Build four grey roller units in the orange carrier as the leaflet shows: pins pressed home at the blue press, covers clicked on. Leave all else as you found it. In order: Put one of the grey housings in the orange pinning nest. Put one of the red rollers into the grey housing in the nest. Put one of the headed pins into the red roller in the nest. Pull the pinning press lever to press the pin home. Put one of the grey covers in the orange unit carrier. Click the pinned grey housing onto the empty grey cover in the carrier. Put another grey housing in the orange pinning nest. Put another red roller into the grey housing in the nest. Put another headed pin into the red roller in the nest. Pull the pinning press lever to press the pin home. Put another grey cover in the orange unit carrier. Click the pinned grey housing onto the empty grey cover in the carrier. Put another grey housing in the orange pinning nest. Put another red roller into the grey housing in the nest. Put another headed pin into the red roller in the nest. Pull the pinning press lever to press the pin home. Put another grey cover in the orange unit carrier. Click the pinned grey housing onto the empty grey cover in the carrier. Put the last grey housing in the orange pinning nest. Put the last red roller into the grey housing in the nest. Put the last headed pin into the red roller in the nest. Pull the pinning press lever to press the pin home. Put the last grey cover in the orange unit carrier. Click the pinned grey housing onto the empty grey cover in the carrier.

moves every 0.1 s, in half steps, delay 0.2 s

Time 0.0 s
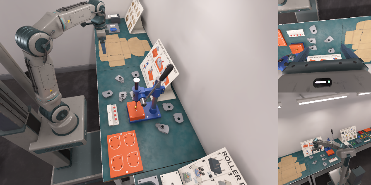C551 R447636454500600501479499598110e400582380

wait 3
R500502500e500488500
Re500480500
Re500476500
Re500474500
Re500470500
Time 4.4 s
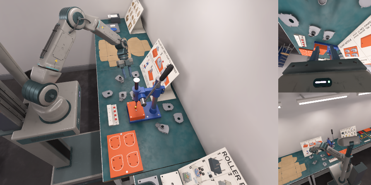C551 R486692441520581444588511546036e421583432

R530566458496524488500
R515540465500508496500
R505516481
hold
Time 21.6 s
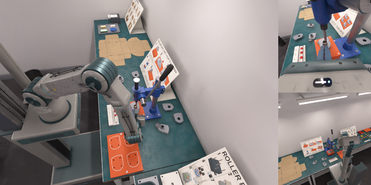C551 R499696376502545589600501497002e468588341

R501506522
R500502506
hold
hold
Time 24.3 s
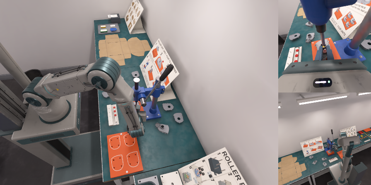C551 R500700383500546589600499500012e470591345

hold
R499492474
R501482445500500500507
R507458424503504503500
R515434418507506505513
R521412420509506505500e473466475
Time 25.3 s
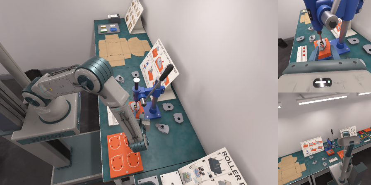C551 R503683362502542591600503496038e464584337

R549384482505500504505
R551384493506498502500
R553386500506498502504
R555386507504498506500
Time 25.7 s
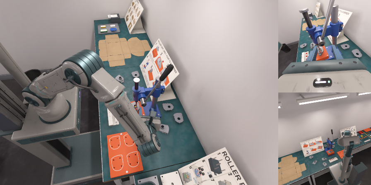C551 R514656353502538593600507495049e458576336

R554388516503500510500
R550396533502502518500
R543408550501504526500
R529432571502504524500
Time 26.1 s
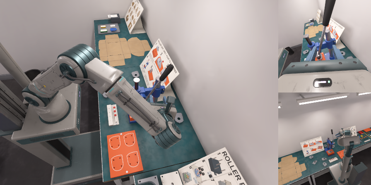C551 R525632354499536593599512497053e455573337

R516458585502502518493
R505482574
R500500553501502503494
R499504525
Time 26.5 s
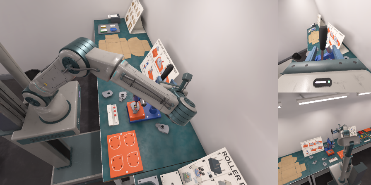C551 R531617366495535594596527495053e455571344

R499502508500500500480
hold
hold
hold
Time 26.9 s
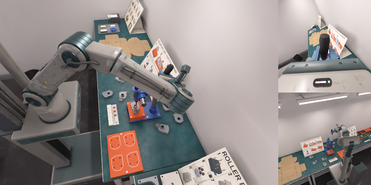C551 R530616376494534594595530495027e454569347

hold
R504502500499500497490
hold
R504502500500500496500
hold
R501500498500500494500
R489494496502500488500
R469486493504500478500e467468507
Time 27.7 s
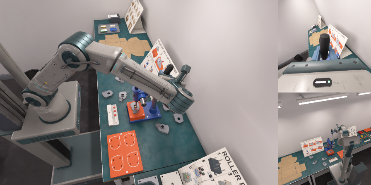C551 R530616376494534594595531495026e455569347

R437478485505500463500
R411476480508500454500
R388484475510500444500
R371496474510498438500
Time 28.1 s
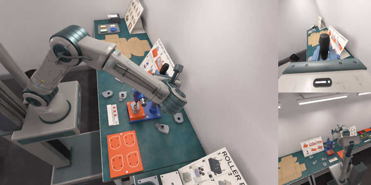C551 R524613374499532595598518495026e448563348

R366516472511498436500
R369532473511498436500
R379550475511498440500
R389562478512498445500
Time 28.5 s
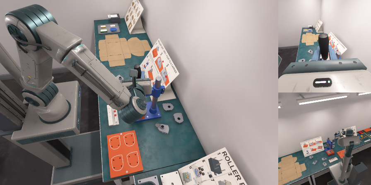C551 R498612369512521597597475494025e427550346

R403572481511498448500
R416576484510498450504
R432576488510496457500
R446572491509496465500
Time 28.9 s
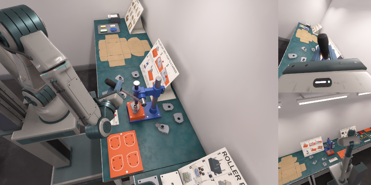C551 R475624364518506598577437489025e425550340

R458564493506498472500
R463568495503498475500
R465582496504498472500e542570422
R465598496504498467500e544592410
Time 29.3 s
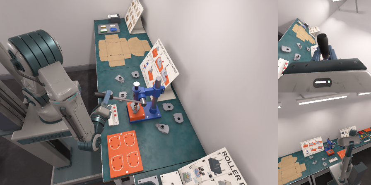C551 R464638361517492598552416484025e435560328

R475580497503500475500
R485556499497500490490
R499498502500500500486
hold
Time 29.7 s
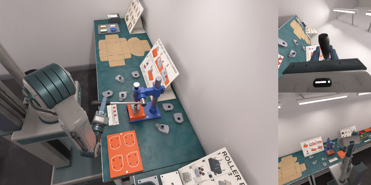C551 R459649360515482597532408478034e443573314

hold
hold
hold
R497506503
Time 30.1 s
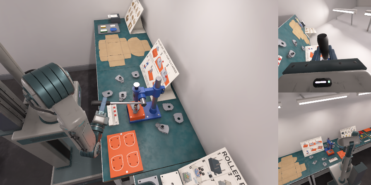C551 R460648360515481597532408477025e442573314

R497504503497498501505
R499502502
R499502502
R500500500498498499492
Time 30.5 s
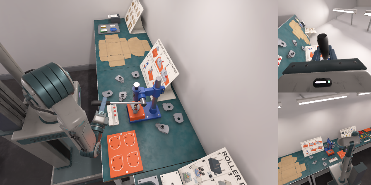C551 R460648360515481597533408477025e442573315

R499498502493498508500
R501494503486498520500
R509472505483498534500
R523444508485496546500
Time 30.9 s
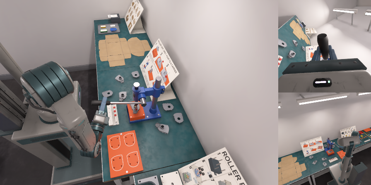C551 R460648360515483597534409478025e441571316

R540420513487496553500
R560408516487496559500
R580408521487498563500
R596412523489500564500
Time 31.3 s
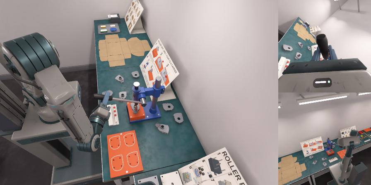C551 R465636361518497598558419487026e431557329

R612426526488500566500
R622440528486500565500
R628460528488502562500
R632476530487504557500
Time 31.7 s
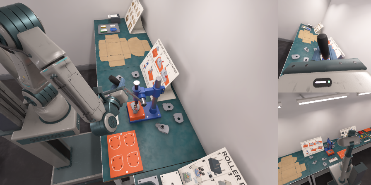C551 R484617366513514598588453495025e423549343

R626494529489504553500
R614506527488504549500
R600516524490504539500
R586522521492504533500
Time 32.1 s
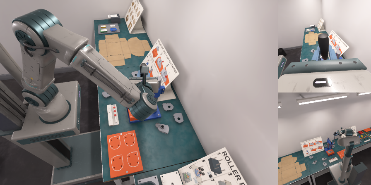C551 R510611371503528596600497498025e435555345

R568520517494504523500
R548518514497502514528
R529510509498502506500
hold
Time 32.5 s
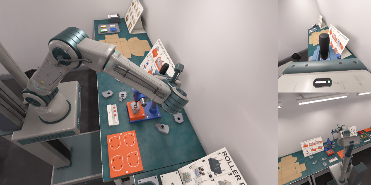C551 R527615375494534594596527496026e451566346

hold
R500498500
hold
hold
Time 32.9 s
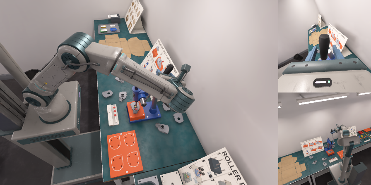C551 R531616376494535593595530495054e454569346

hold
hold
hold
hold
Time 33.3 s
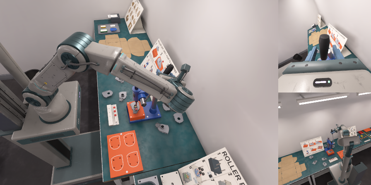C551 R531616376494535593596529495054e454569346

hold
hold
hold
hold
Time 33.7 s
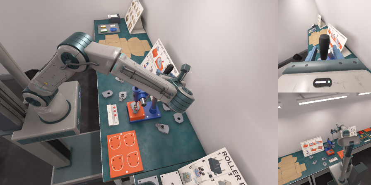C551 R531616376494535593596529495054e454569346

hold
hold
hold
hold
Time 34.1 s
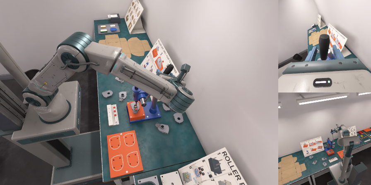C551 R531616376494535593596529495054e454569346

hold
hold
hold
hold
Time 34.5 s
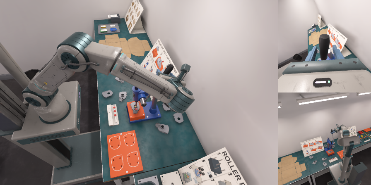C551 R531616376494535593596529495054e454569346

hold
hold
hold
hold
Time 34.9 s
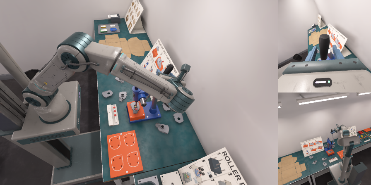C551 R531616376494535593596529495054e454569346

hold
hold
hold
hold
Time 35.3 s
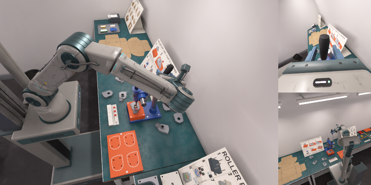C551 R531616376494535593596529495054e454569346

hold
hold
hold
hold
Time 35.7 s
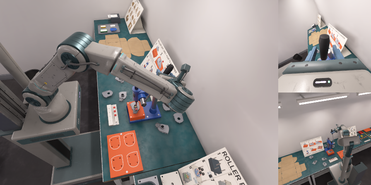C551 R531616376494535593596529495054e454569346

hold
hold
hold
hold
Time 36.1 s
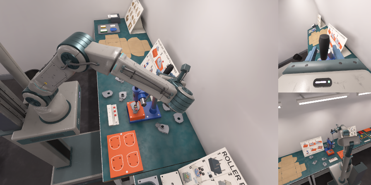C551 R531616376494535593596529495054e454569346

hold
hold
hold
hold
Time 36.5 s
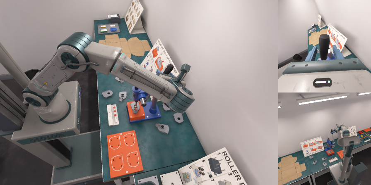C551 R531616376494535593596529495054e454569346

hold
hold
hold
hold
